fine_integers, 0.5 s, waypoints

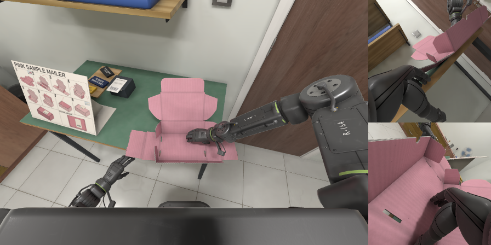R 436 -68 790, 23 0 -97, 14 99 3, 81, tips 10 -14 102, 16 89 104, 2 89 104, -11 90 102, -24 89 85. L 324 261 757, 55 -31 -77, -67 39 -63, 68, tips 13 1 105, 17 -79 106, 4 -81 105, -11 -81 102, -22 -77 91. Base. Head 0 56. Camera 118 1 1438, 56 0 -83, 0 -100 0
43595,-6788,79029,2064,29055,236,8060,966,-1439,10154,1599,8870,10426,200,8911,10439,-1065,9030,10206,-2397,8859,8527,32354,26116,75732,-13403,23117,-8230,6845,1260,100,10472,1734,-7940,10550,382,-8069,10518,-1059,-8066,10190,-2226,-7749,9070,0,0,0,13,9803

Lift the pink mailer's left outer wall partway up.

43637,-6845,77966,1996,29166,103,7513,1280,-917,10365,1720,8871,10457,333,8889,10540,-1071,9024,10211,-2397,8856,8530,35218,25626,82314,-9194,26702,-8357,5412,1269,-36,10457,1759,-7871,10573,356,-7823,10527,-1063,-7979,10192,-2298,-7948,9024,10,18,-1,5,9801
